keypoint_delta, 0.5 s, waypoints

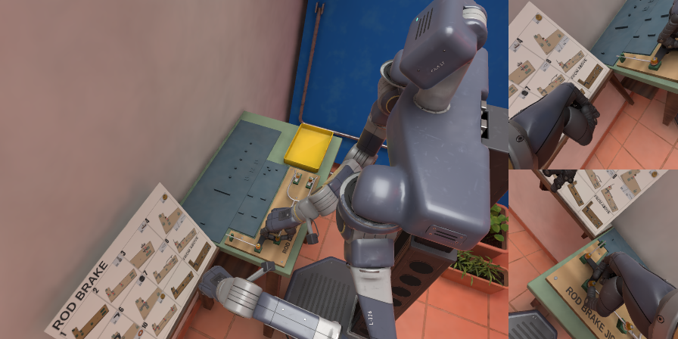R 68 980 544, -3 100 1, -99 -3 10, 8, tips 17 30 107, 18 63 108, 6 44 74, -10 41 66, -22 39 59. L -89 940 361, 0 100 0, 66 -1 -75, 0, tips 21 -44 80, 18 -47 124, 6 -44 74, -10 -40 66, -22 -39 60. Base. Camera 1005, 0 76 65, 100 0 0

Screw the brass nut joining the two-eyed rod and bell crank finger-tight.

R498501501507500504498500493t500500500i500500500m500500500r500500500l501500501 L500500500t500500500i500499500m500500500r500500500l500500500 B500500500
